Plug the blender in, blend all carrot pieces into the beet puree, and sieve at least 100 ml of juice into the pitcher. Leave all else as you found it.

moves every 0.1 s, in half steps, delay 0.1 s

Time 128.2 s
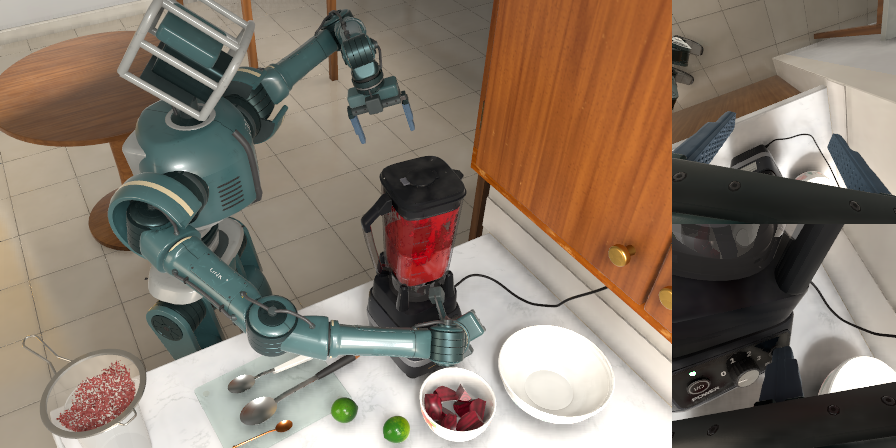C542 R558762460528567569583447518000e468717427 L526713563531595498595469495107e500682636

hold
hold
hold
hold
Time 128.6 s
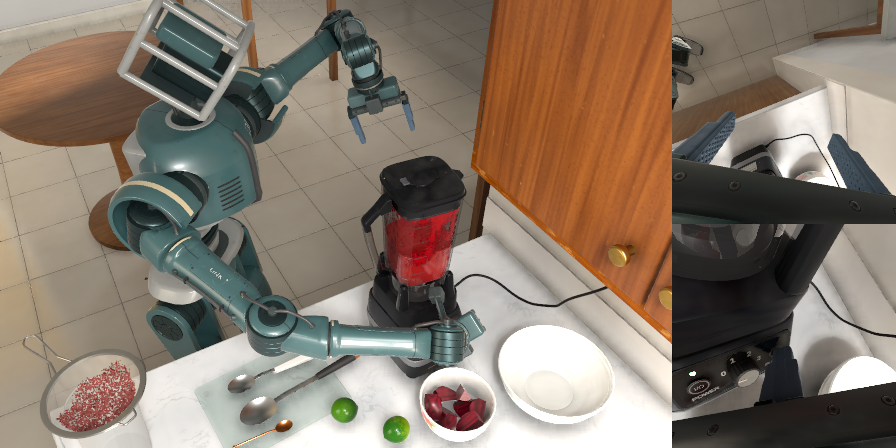C542 R558762460528567569583447518000e468717427 L526713563531595498595469495107e500682636

hold
hold
hold
hold
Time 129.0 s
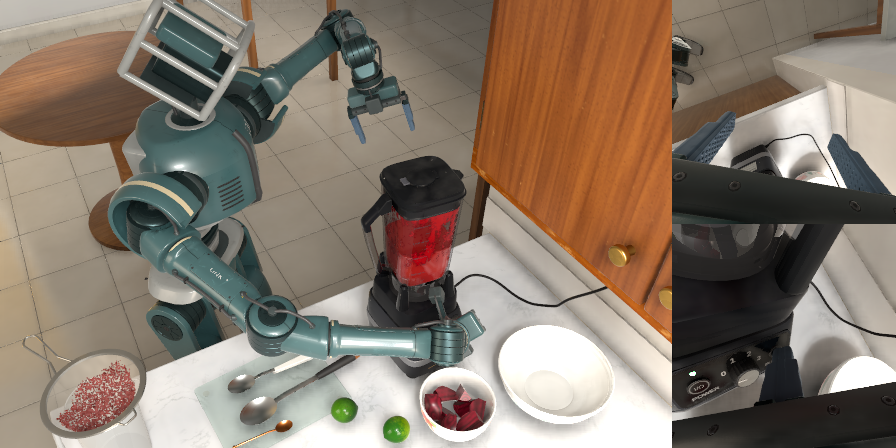C542 R558762460528567569583447518000e468717427 L526713563531595498595469495107e500682636

hold
hold
hold
R503498495
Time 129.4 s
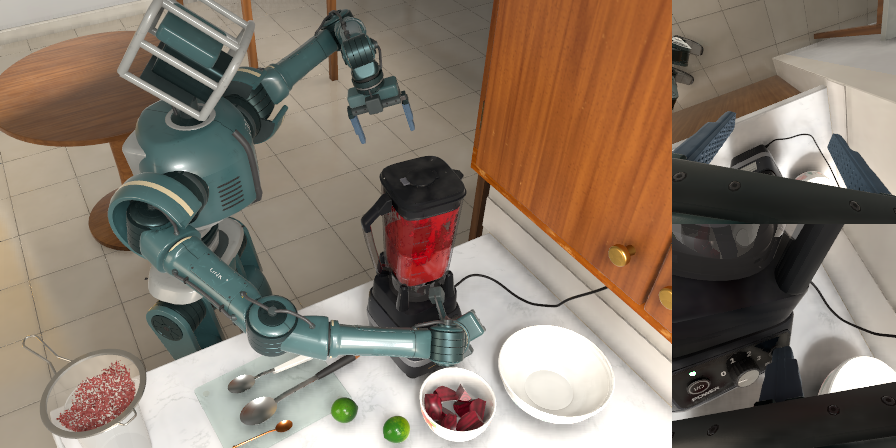C542 R558762460528567569583447518000e468717427 L526713563531595498595469495107e500682636

R506490484
R503484472
R492480463
R468486457
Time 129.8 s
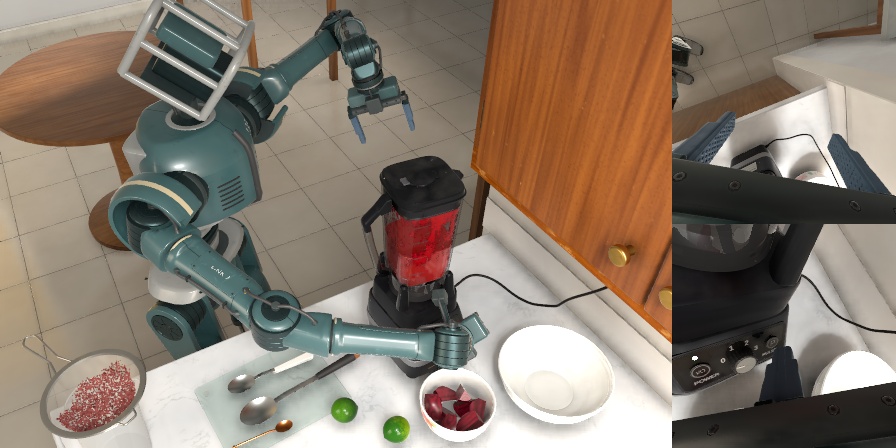C542 R558760456527567569583447518000e470715429 L526713563531595498595469495107e500682636

R443494457
R435504465
R441508478
R459514500
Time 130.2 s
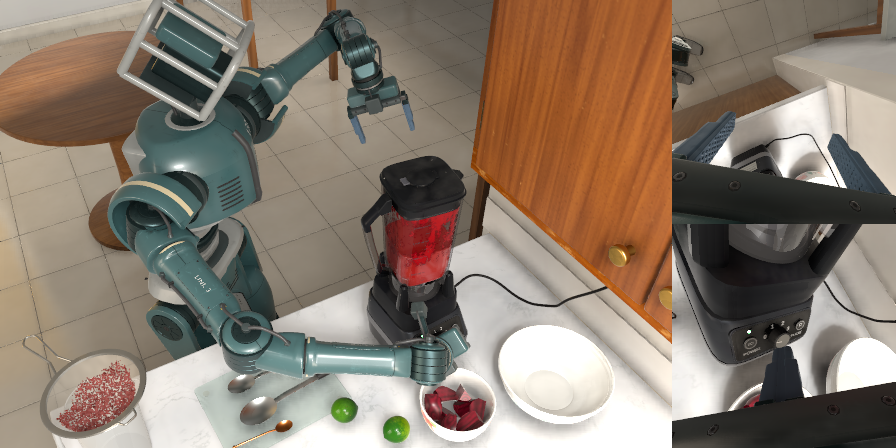C542 R547759448527567569583447518000e459715418 L526713563531595498595469495107e500682636

R475516517
R487516520
R491512515e495498495
hold
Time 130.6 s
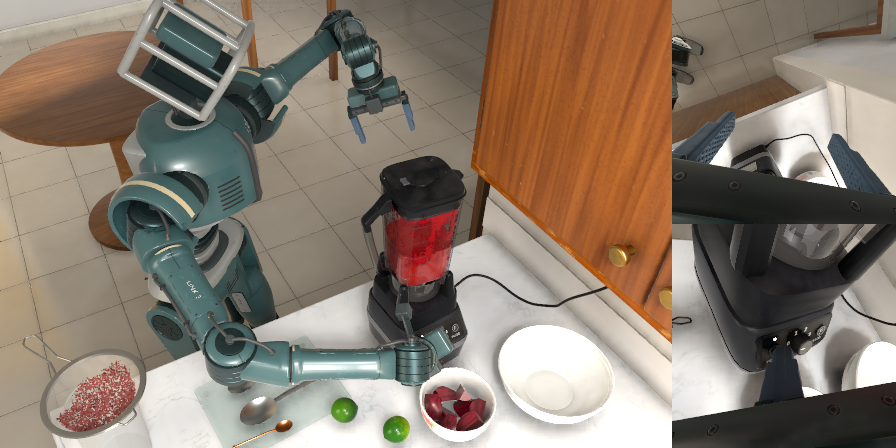C542 R542762450527567569583447518000e452717413 L526713563531595498595469495107e500682636

R499504502
R503496495
R509490485
R513484478
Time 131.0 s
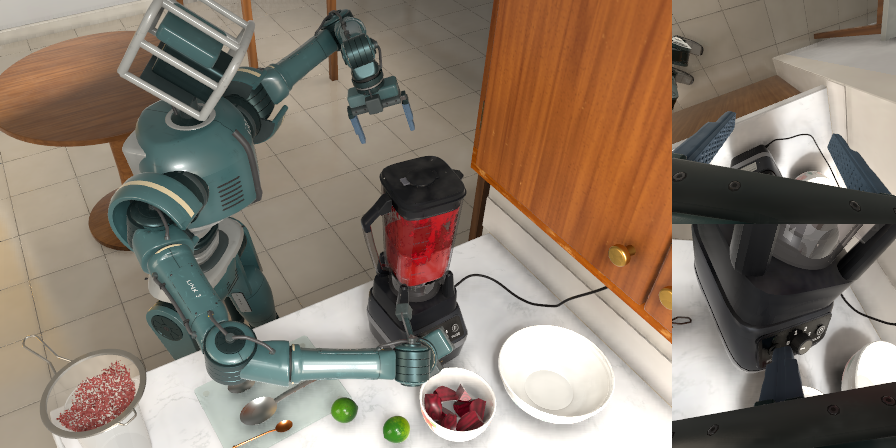C542 R542761450527567569583447518000e452716413 L526713563531595498595469495107e500682636

R513484478
R509490487
hold
hold
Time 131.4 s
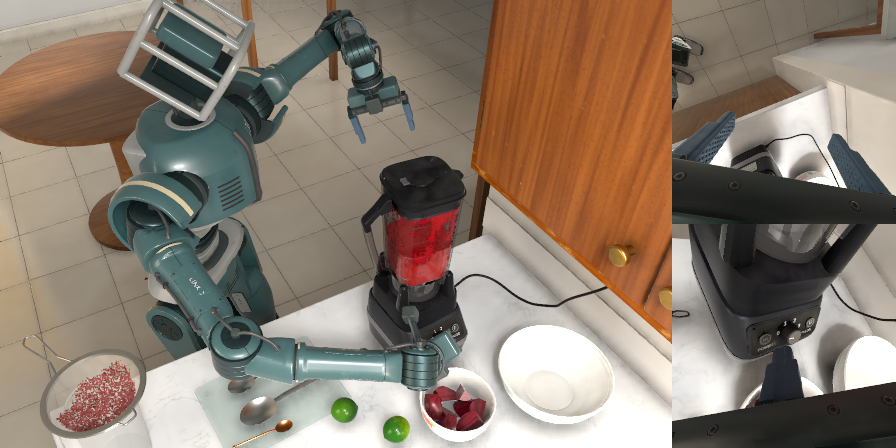C542 R544759446527567569583447518000e455715414 L526713563531595498595469495107e500682636

hold
R497490488
R493476475500500500540
R488460464497498497500
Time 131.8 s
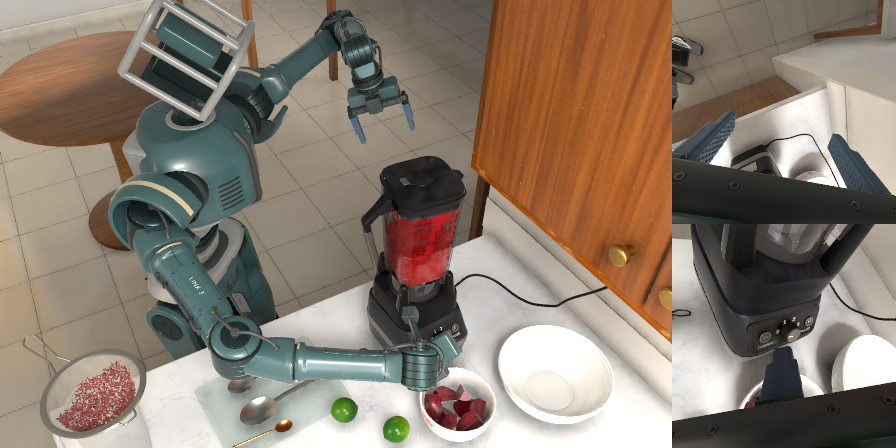C542 R544757444527567569583447518000e455714414 L526713563531595498595469495107e500682636

R482452463492496494500
R478450479486492487500
R472452497481486482500
R470452504478484479500
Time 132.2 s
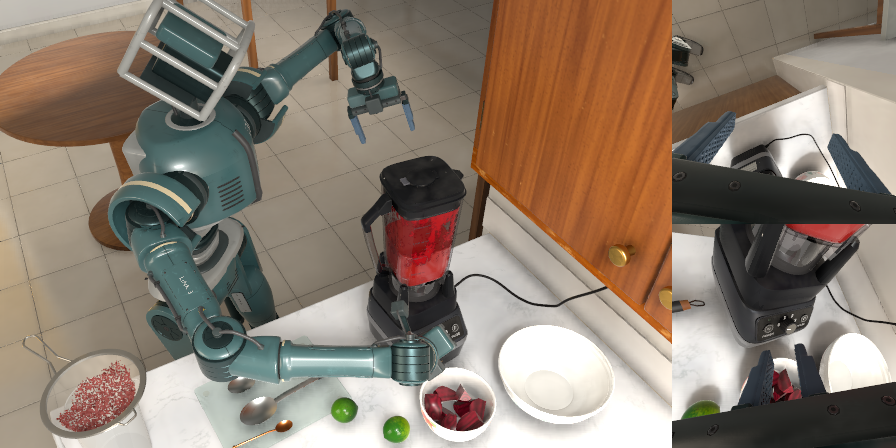C542 R540747438529570565578443527030e450710410 L526713563531595498595469495107e500682636

R469454506477484477500
R469454506478482479500
R470452506476482479500
R471454508476482479500
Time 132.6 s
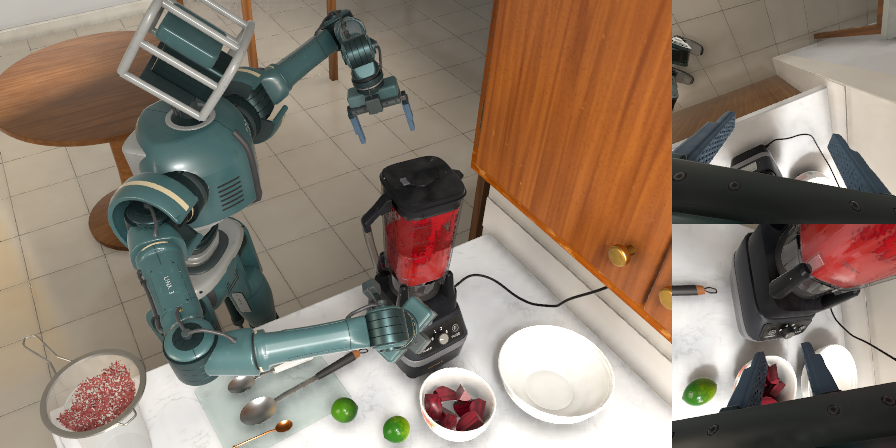C542 R533736440533576556563438547040e441704405 L526713563531595498595469495107e500682636

R469454508477484477500
R471454508477484477500e466478488
R470452506476482479500e466476490
R471452508476482479500e469480492
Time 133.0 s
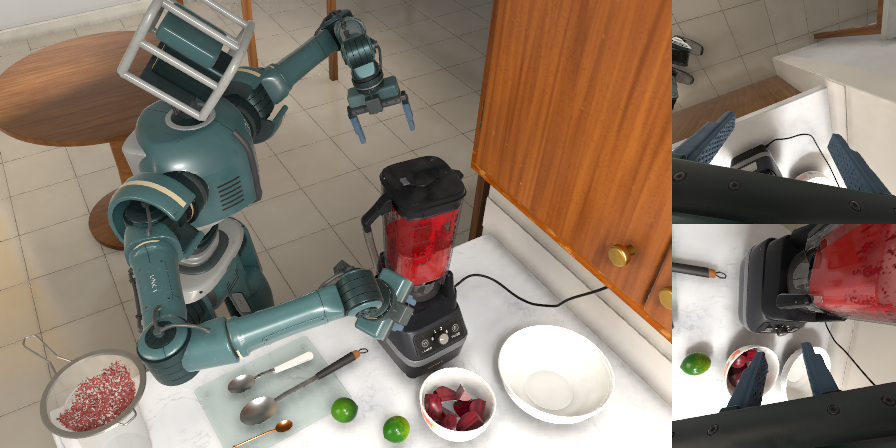C542 R526726441540579546545439565040e433700402 L526713563531595498595469495107e500682636

R471454508478484479500e471486493
R471452508478484479500e469484494
R471452508478484479500
R471454510476482479500
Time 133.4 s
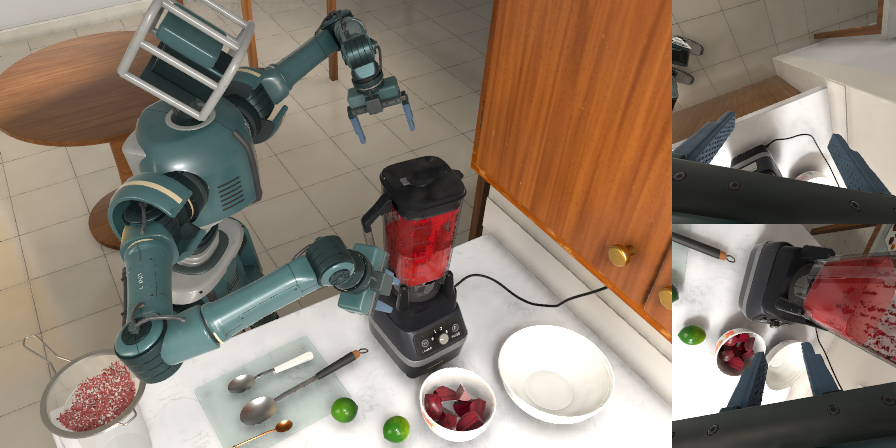C542 R520715443548579537527447580040e426696400 L526713563530595498595469495107e500682636

R474456511475482477506
R475460515477482477500
R474464519478482479500
R476470525478482479500
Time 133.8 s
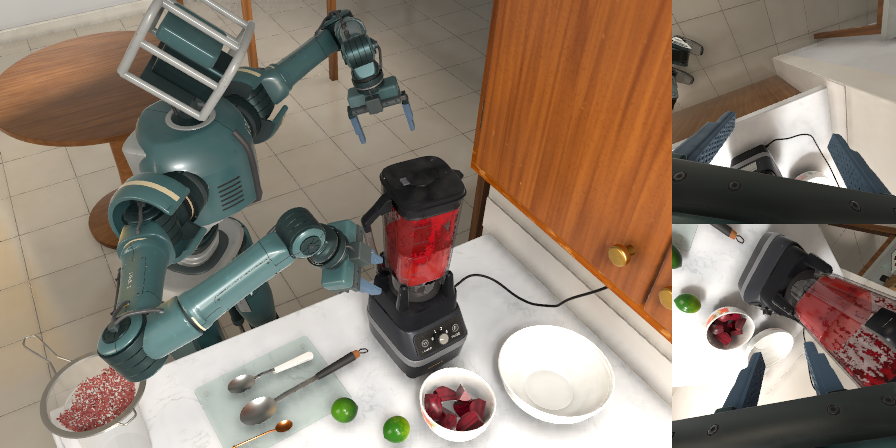C542 R514706446557577530507460591046e421693400 L526713563531595498595469495107e500682636

R479474530478482479500
R481480536478482479500
R480484540480482478500
R480484540480480478500
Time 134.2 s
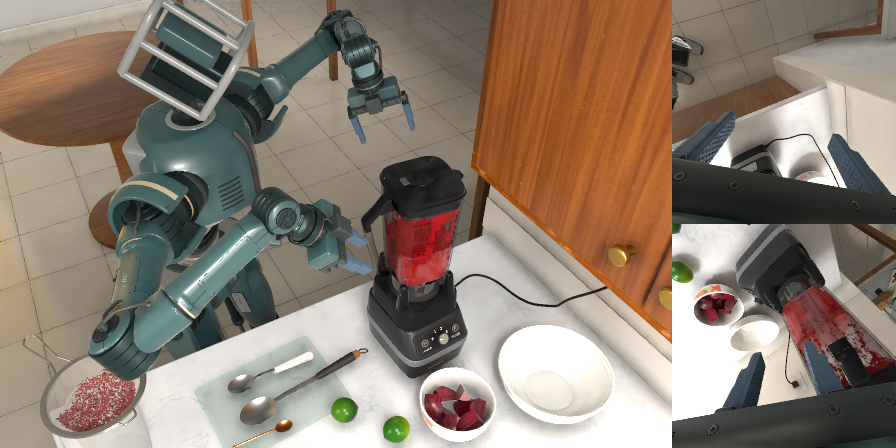C542 R509700453565571525489477597046e418692399 L526713563531595498595469495107e500682636

R480486542478480479500
R483488544478480479500
R488492540481482482500
R501504529489486488500
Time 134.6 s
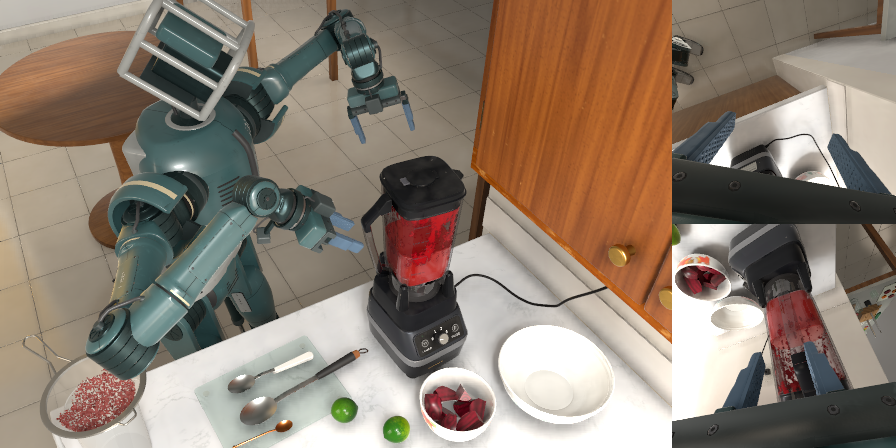C542 R505697463573564524472496596046e417692399 L526713563531595498595469495107e500682636

R513512519497488495500
R513512509
hold
hold
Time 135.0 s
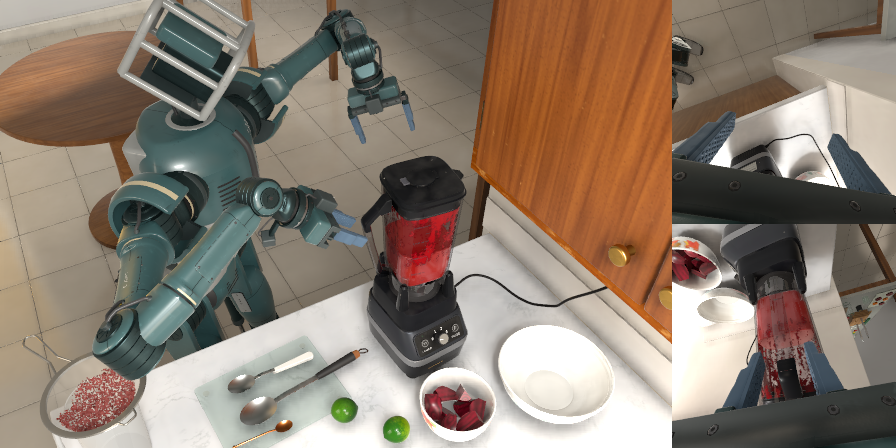C542 R507699466574562527466500594046e419692400 L526713563531595498595469495107e500682636

hold
R511508503500500500494
R523518508
R535526516e530498505
